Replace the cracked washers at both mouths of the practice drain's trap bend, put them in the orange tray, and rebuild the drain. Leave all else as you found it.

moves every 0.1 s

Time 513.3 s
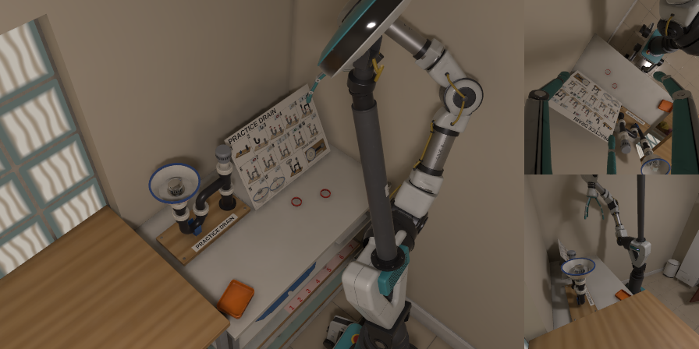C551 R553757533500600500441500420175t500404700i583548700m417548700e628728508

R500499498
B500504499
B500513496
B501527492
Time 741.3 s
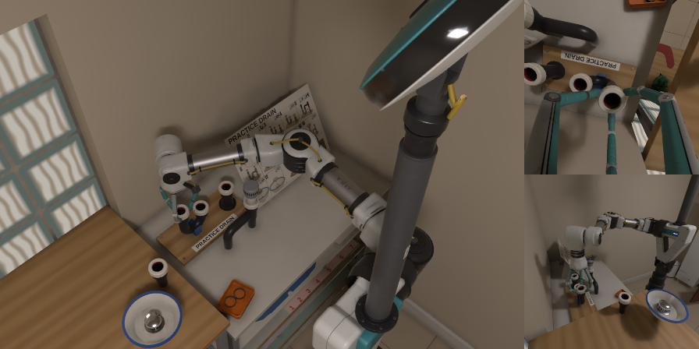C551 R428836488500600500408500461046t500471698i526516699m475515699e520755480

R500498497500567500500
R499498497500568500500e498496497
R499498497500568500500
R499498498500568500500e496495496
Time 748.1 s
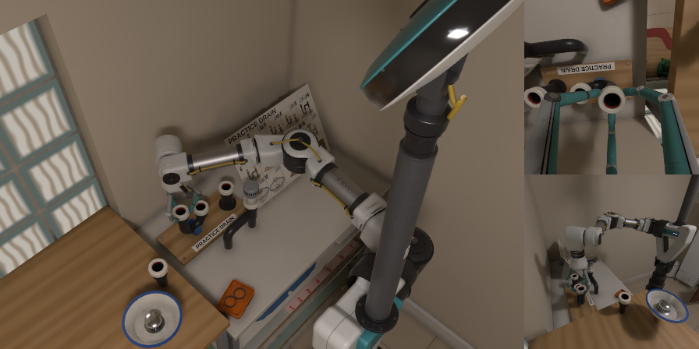C551 R428837488500600500400500491046t500471698i526515699m474515699e520755480

R499498498500568500500
R499498498501567500500
R499498498501567500500e497496497
R499498498500567500500
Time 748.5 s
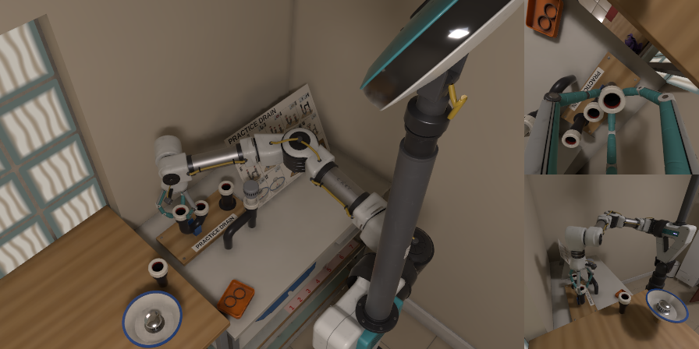C551 R428837488500600500425500566046t500471698i526515699m474515699e520753480

R499498498500568500500e497494496
R499498499500568500500
R499498499500568500500e497494496
R500498499500568501500
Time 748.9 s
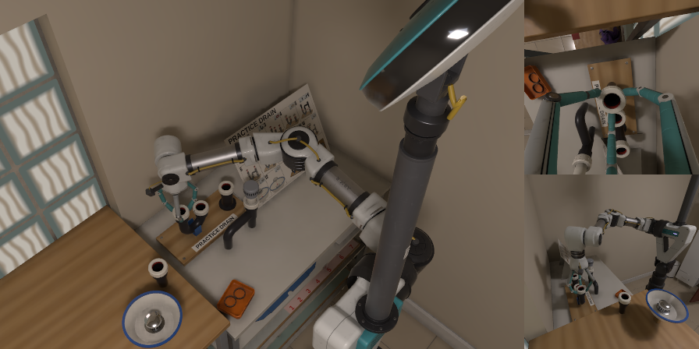C551 R428837488500600500497500600046t500471698i526515699m474515699e519751479

R500498499500568500500
R500498499500564500500e497494496
R500498499500545500500t500531490i456478481m543477481
hold
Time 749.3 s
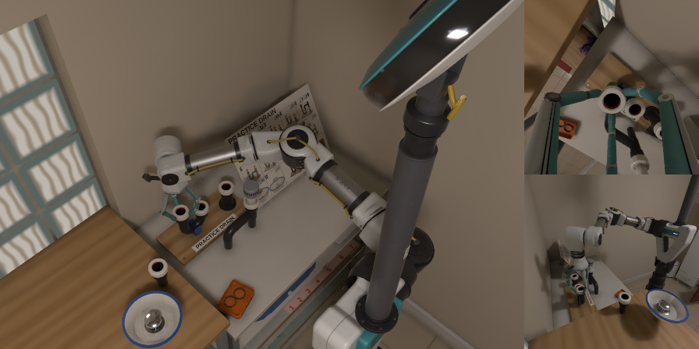C551 R428837488500600500560500580046t500472698i526515699m474516699e519748478

hold
R500497499500502500500
Rt500530490m542477482
hold
Rt500523494i466483488m532482488
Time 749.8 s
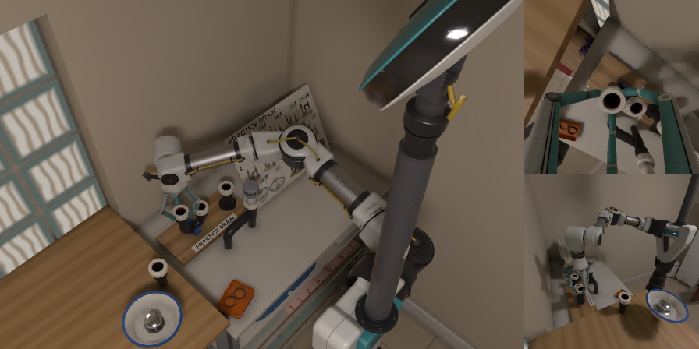C551 R428837488500600500563500578046t500472698i526515699m474516699e519748478

R501498499500498500500t500508498i488494497m511494497
R501498499500495500500t500499500i501500500m500501500
R500498499500494500500t500499500i501501500m499501500
R500498499500490500500t500499500i502501500m499501500
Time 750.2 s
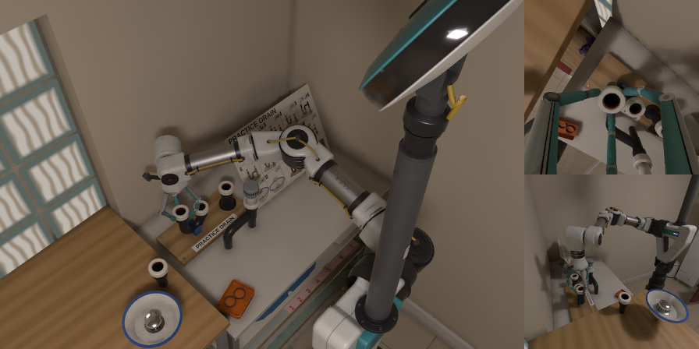C551 R428837488500600500559500581051t500469698i528516699m472516699e519748478

R500498498500473500500t500499500i502501500m499501500
R501499498500453500500t500497500i503501500m499502500e501508502
R501499498500440500500m499502500
R501499499500435500500i502501500e501509502
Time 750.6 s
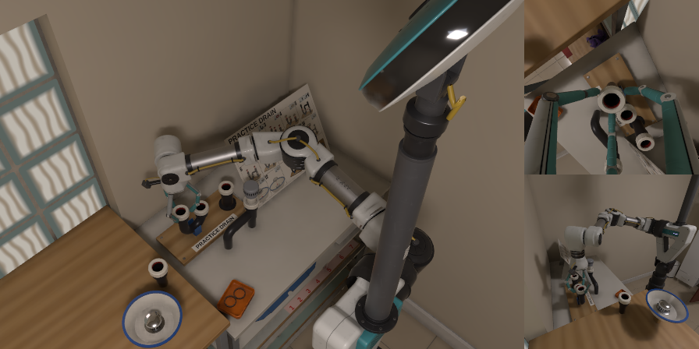C551 R428836488500600500517500599056t500466698i530517699m470518699e519750479

R500499498500433500500t500498500m498501500
R500499498500432500500t500498501e499507500
R500499498500432500500t500498501
R500499499500433500500
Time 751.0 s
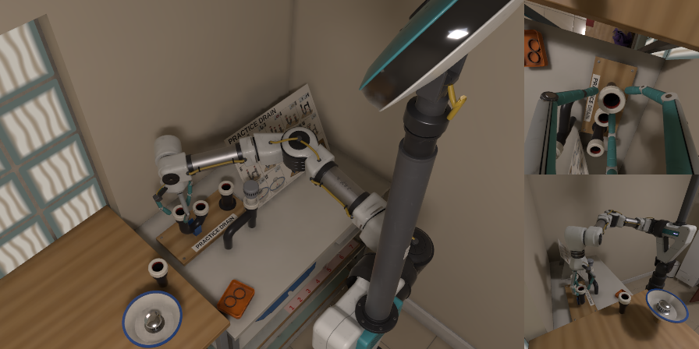C551 R428836488500600500440500580059t500464699i531518699m469519699e520752480

R500499499500433500500e499507500
R501499499500433500500
R500498498500432500500
R501498498501432500500e498505500
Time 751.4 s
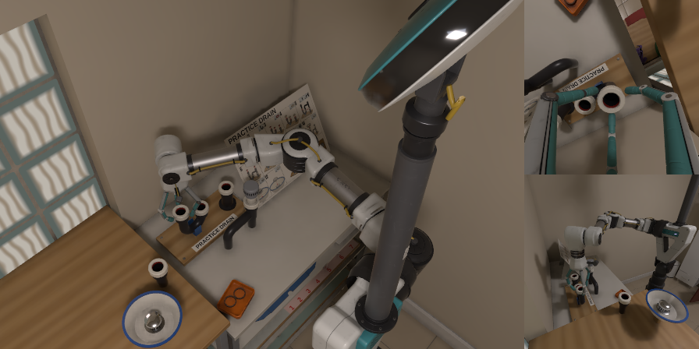C551 R428836488500600499401500512060t500464699i531518699m469519699e520755480

R501499498501432500500
R500499499501433500500
R500499498500433500500e498506499
R500499499500433499500
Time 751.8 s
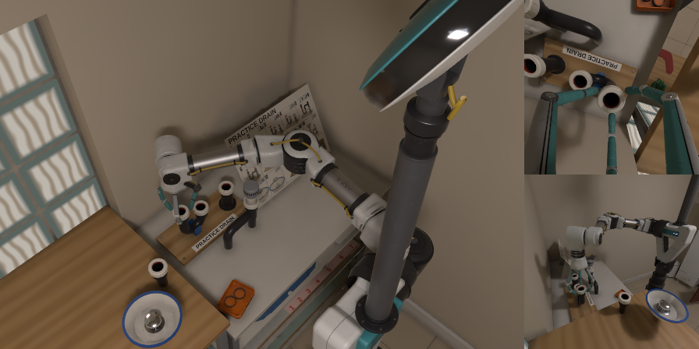C551 R428836488500600500423500436060t500464699i531518699m469519699e520756481

R500499498500432500500
R500499498500432500500e498505499
R501499499501433500500
R501498499501433500500
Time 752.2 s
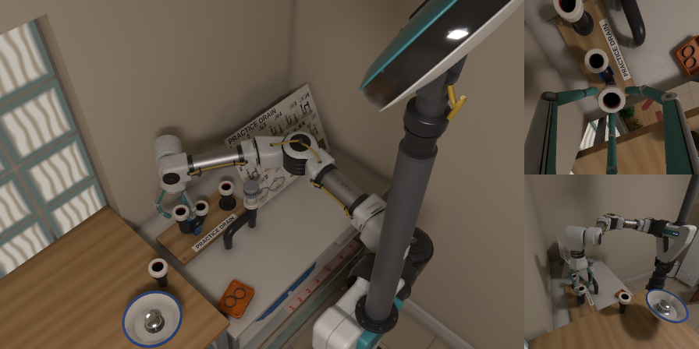C551 R428837488500600500495500400060t500464699i531518699m469519699e520757481

R500498498501433500500e498504499
R500499498500432500500
R500499498500432500500e499503499
R500499498500436500500
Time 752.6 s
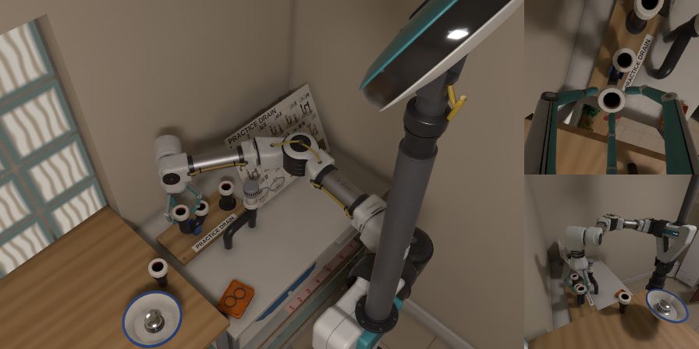C551 R428836488500600500569500428060t500464699i531518699m469519699e520759481

R500499499500455500500
hold
hold
hold
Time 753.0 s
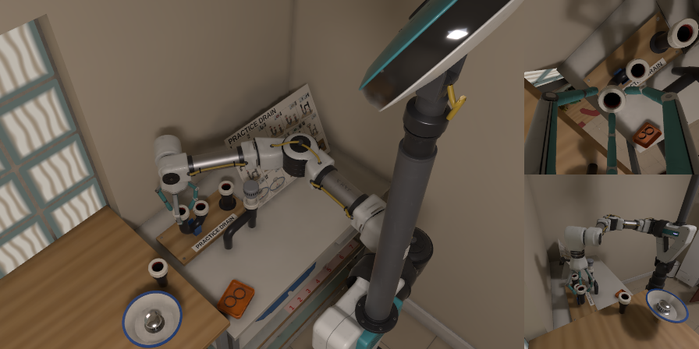C551 R428837488500600500592500460060t500464699i531518699m469519699e520759481

hold
R501499499501502500500t500502500i498499500m501498500
R501499499501504500500t500505500i496498500m503497500
R501498499500506500500
